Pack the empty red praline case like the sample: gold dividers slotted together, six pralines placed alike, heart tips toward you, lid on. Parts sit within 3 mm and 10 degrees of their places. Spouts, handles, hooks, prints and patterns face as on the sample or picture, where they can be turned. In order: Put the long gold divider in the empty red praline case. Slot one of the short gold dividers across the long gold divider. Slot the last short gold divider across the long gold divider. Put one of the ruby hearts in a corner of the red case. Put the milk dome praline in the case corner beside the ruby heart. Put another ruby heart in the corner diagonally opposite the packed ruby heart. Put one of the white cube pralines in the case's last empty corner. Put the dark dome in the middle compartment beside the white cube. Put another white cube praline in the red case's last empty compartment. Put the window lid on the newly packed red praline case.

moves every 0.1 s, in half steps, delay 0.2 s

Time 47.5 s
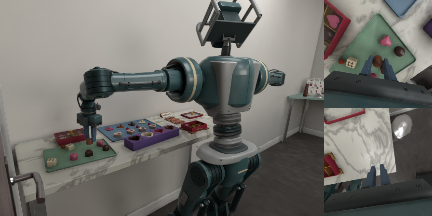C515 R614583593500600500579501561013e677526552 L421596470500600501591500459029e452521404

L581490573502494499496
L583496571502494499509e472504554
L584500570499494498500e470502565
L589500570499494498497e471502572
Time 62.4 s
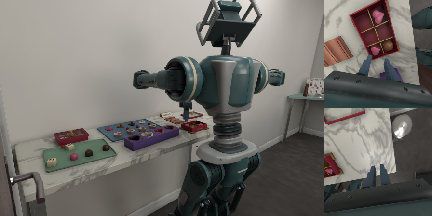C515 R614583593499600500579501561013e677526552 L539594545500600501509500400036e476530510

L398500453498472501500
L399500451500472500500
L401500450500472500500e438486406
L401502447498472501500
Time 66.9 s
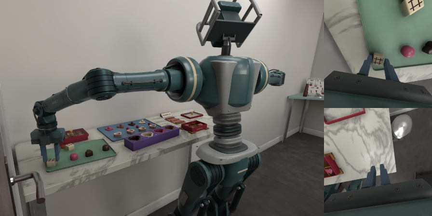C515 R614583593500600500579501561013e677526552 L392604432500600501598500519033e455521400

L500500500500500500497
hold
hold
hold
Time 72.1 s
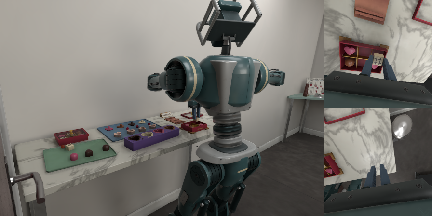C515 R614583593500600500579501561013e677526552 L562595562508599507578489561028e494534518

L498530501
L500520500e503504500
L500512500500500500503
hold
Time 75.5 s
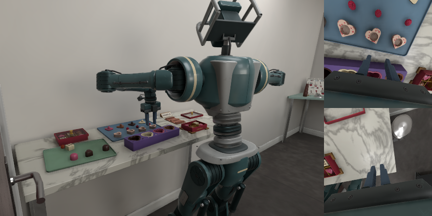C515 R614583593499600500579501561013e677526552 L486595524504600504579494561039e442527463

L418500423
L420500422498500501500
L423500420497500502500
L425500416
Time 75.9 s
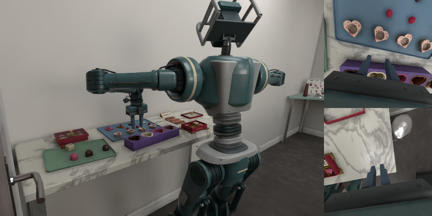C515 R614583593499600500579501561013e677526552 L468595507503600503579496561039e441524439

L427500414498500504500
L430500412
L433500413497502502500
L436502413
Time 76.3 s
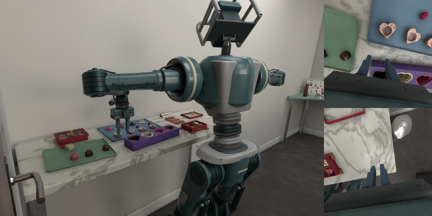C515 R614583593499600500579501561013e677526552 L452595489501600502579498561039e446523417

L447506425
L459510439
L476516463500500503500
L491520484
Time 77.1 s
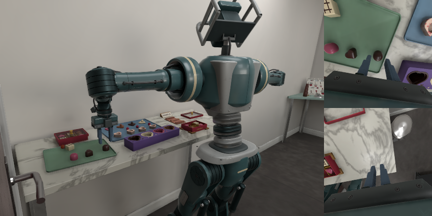C515 R614583593500600500579501561013e677526552 L437599468500600501580500560039e456520398

L501508502
L498518501499500498500
L500524500
L500526500
L500522500
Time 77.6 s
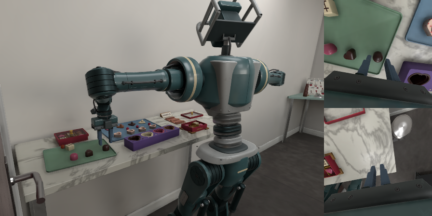C515 R614583593500600500579501561013e677526552 L437602468500600500580499560039e455520399

L500514500
L500508500
hold
hold
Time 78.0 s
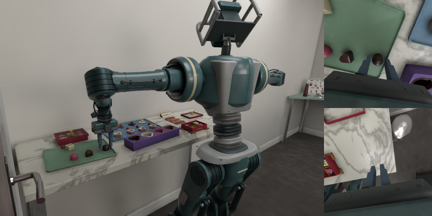C515 R614583593500600500579501561013e677526552 L437606468501600500580499560039e454520401

L500498500500500500497
L500498500500500500496
hold
L500500500500500500497
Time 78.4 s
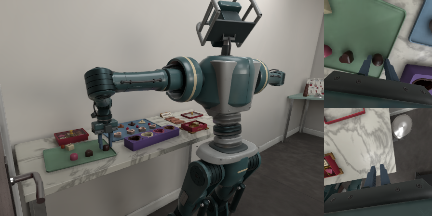C515 R614583593500600500579501561013e677526552 L437606468501600500580499560035e454520401

hold
L500500500500500500497
hold
hold
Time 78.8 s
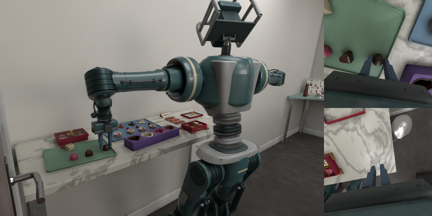C515 R614583593500600500579501561013e677526552 L437606468501600500580499560031e454520401

L500498500
L500482500
L501460502e510502486
Re498496501 L506438508e511504485
L515430524
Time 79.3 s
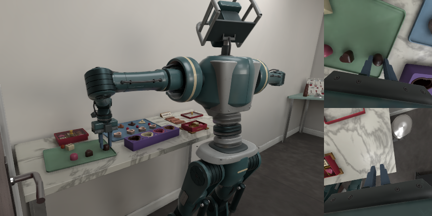C515 R614583593500600500579501561013e677526552 L437604468501600500580499560030e455520401

L533454553
L553486582
L564502594
L568502592
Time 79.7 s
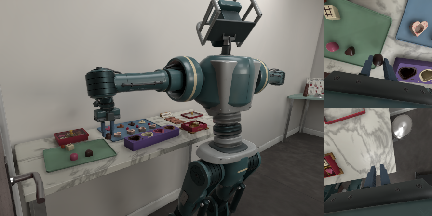C515 R614583593499600500579501561013e677525552 L441592474500600500580499560030e454521401

L571502589
L573500588
L577500588e472502608
L579500584502498499500
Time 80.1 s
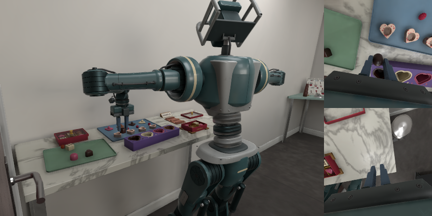C515 R614583593500600500579500561013e677525552 L455592493500600500580500560030e444523420

L578500579
L583500579
L586500576
L587500571
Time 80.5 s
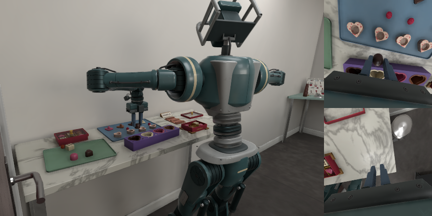C515 R614583593500600500579500561013e677525552 L472592512500600500580500561030e440524445

L591500566e529502614
L594500566500498500500e538504613
L594500563e545506605
L596500559
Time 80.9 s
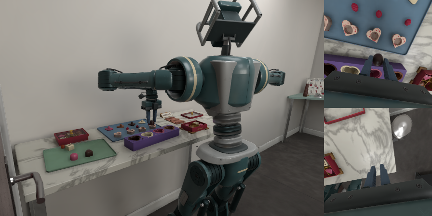C515 R614583593500600500579500561013e677526552 L492592527500600500579500561030e444526470

L598500555
L600500551
L604502549
L604504546e577506573
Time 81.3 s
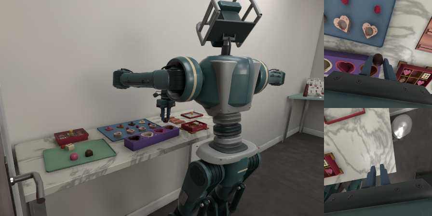C515 R614583593500600500579500561013e677525552 L513592540500600499579501561030e456528492

L603508542
L601514539503498500500
L588518531
L573516524
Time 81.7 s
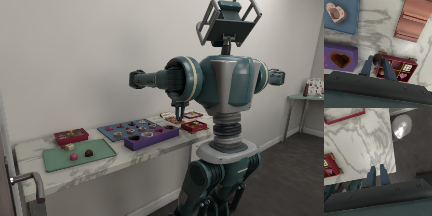C515 R614583593500600500579500561013e677525552 L536593550500600499579501561030e473530509

L549512517
L530508511
L513504505
hold
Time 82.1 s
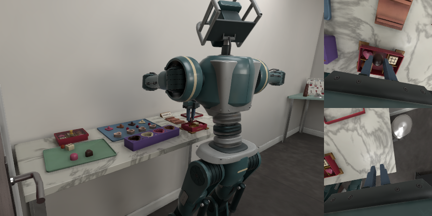C515 R614583593500600500579500561013e677525552 L552596555500600500578500562030e488533516

hold
hold
hold
L500512500
L500522500e503506500
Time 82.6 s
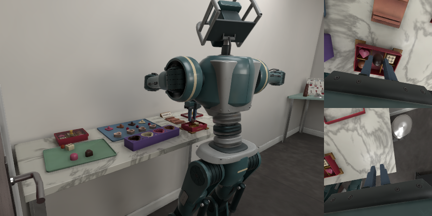C515 R614583593500600500579501561013e677525552 L554597556500600500578500562030e490534517

L499526498e503506500
L500524500
L500518500
L500510500499500498503
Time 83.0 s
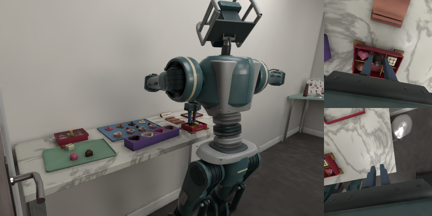C515 R614583593500600500579501561013e677526552 L554601556500600500578500562030e490535517

hold
L500498500
L500480500
L496464498
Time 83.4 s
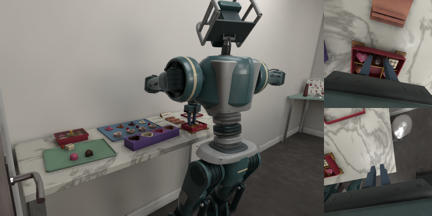C515 R614583593500600500579501561013e677525552 L553603556500600500578500562033e490536516

L476460487
L451464473498498501503
L428480458500496500500
L412496449500494500500e416488451
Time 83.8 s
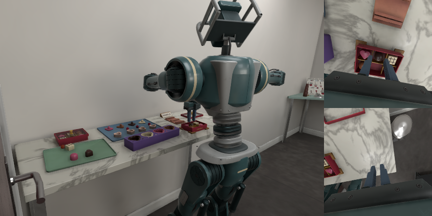C515 R614583593499600500579501561013e677525552 L552597555500600500578500562033e487533516

L405502445500494500500
L407500446500496500500
L406500444498496501500
L406500447498494501500
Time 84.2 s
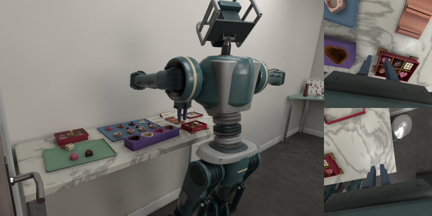C515 R614583593499600500579501561013e677525552 L534595545500600500576500565036e470531506

L406500447e435488416
L405500445500496500500e438482406
L407500446500494500500
L407500446498494501500
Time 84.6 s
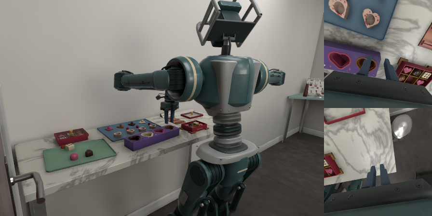C515 R614583593499600500579501561013e677525552 L513595533500600500574500568036e453529488

L406500447498496501500
L405500445498496501500
L406500447500494500500
L407500448500494500500
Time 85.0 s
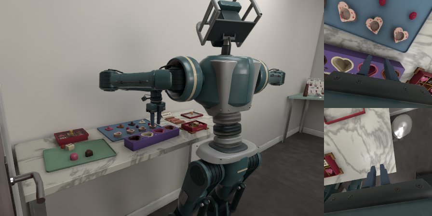C515 R614583593499600500579501561013e677525552 L493595522500600500571500570036e443527466

L406500447498494501500
L406500447
L406500447500496500500
L407502446500494500500
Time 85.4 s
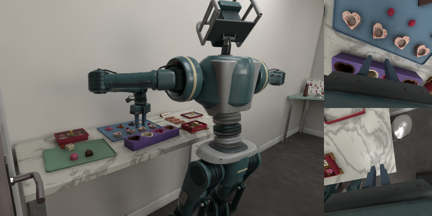C515 R614583593499600500579501561013e677525552 L472595510500600500568499573036e440525443

L405502445498494501500
L406500447500496503500
L406500447501496502500
L406500447500494500500
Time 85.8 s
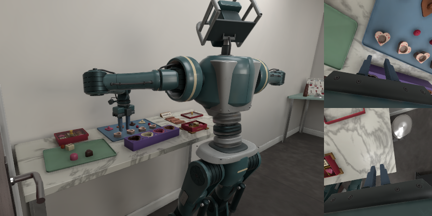C515 R614583593499600500579501561013e677525552 L451595498501600500565499576036e443523425

L406500447498494501500
L406500447498494501500
L405502445
L405504445500496500500
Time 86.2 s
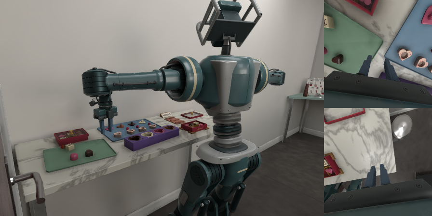C515 R614583593499600500579501561013e677525552 L431595487500600501562499578036e447522415

L409508447501494502500
L411512448500494503500
L422514455498496501500
L438514465
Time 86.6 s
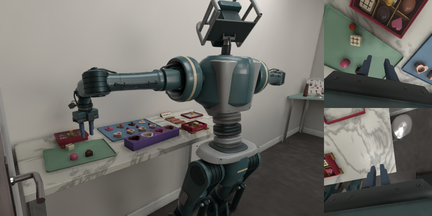C515 R614583593499600500579501561013e677525552 L410596476501600501559498580036e448522412

L458510476498498501500
L474506484
L489502495
hold
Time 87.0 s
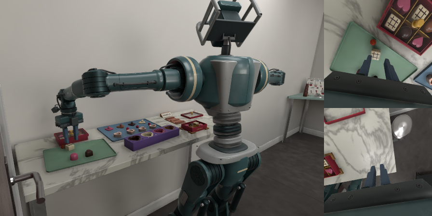C515 R614583593500600500579501561013e677525552 L396598468501600501557499582036e447523415

L500500500
hold
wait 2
R491502494501496502495
R481506487501490504500
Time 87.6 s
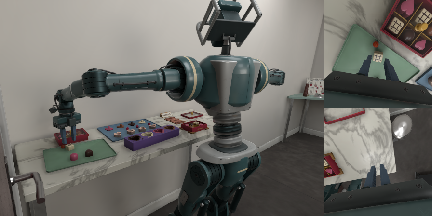C515 R614583593500600500579501561013e677525552 L395599467500600501557499582036e446523415

R466510473500480510500
R453514462498472514497
R444516456499468516500
R440516454501466519500
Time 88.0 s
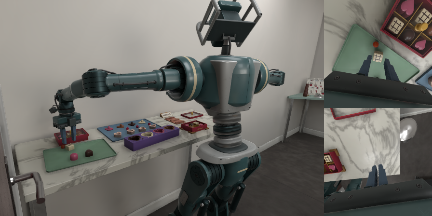C515 R608585589494600500572504569002e677526552 L395599467500600500557499582036e446523415

R439516452504466519500
R442516453503468518500
R442516453504468517500
R442516453506468518500
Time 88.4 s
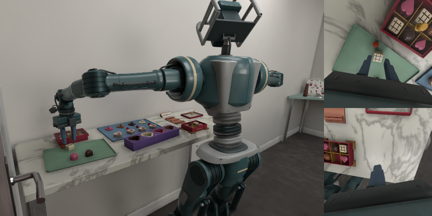C515 R595588579482598498551511585000e676528553 L395599467500600500557499582036e446523415

R442514456507468520500
R440514454507466520500
R442516456508468519500
R442516453511468519500
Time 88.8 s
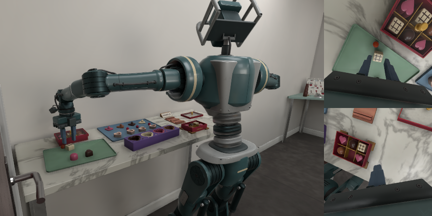C515 R583592569470595497528512595000e673532556 L395599467500600500557499582036e446523415

R442514453511470519500
R444512456511472519500
R452512463509474516500e478522513
R461510469509478513500
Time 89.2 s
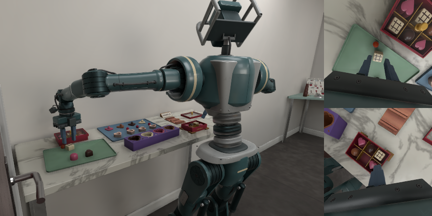C515 R570595559458591496503506600000e668538558 L395599467500600500557499582036e446523415

R473506480507486510500
R484504487503492505500
R493502493
hold
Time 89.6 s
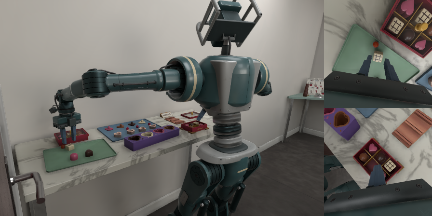C515 R562597554451587494489500599000e664543560 L395599467500600500557499582036e446523415

R500500500
hold
R501502502
R501510502
R501518502
R498524501
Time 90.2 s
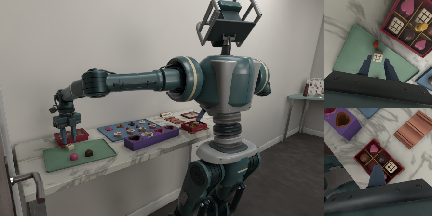C515 R562597553451587494488500599000e663544561 L395599467500600500557499582036e446523415

R498526501501500502500
R501520502
R503512500
R503504500
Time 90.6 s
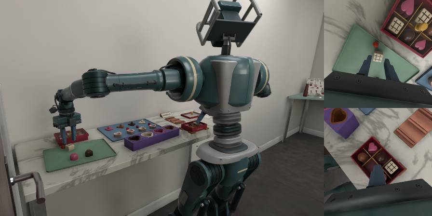C515 R561602553451587495488499599000e663546560 L395599467500600500557499582036e446523415

R506502501
hold
R503500500
hold
